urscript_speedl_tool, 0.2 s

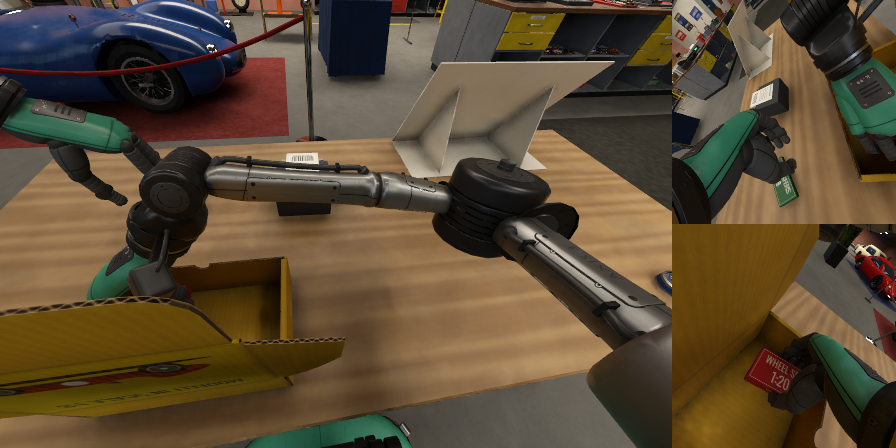R -230 348 115, 5 99 -13, -95 0 -31, 51, tips 15 14 124, 21 79 125, 4 80 125, -12 79 122, -28 78 109. L -293 254 271, -1 100 -2, -88 -2 -47, 25, tips 15 -27 124, 21 -67 125, 4 -67 125, -12 -67 122, -28 -70 109. Base. Head -9 35. Camera 1193, 3 76 65, 100 -4 0

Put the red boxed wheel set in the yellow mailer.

speedl(in_tool([-0.016, 0.003, 0.138, 0.00, 0.00, 0.00]), a=5) # right
rq_move(158) # right
set_thumb([0.000, 0.000, 0.000]) # right
set_index([0.000, 0.000, 0.000]) # right
set_middle([0.000, 0.000, 0.000]) # right
set_ring([0.000, 0.000, 0.000]) # right
set_little([0.000, 0.000, 0.000]) # right
speedl(in_tool([0.002, 0.002, -0.002, 0.00, 0.00, 0.00]), a=5) # left
rq_move(187) # left
set_thumb([0.000, 0.000, 0.000]) # left
set_index([0.000, 0.000, 0.000]) # left
set_middle([0.000, 0.000, 0.000]) # left
set_ring([0.000, 0.000, 0.000]) # left
set_little([0.000, 0.000, 0.000]) # left
set_base([0.000, 0.000, 0.00])
set_head([0.00, 0.00])
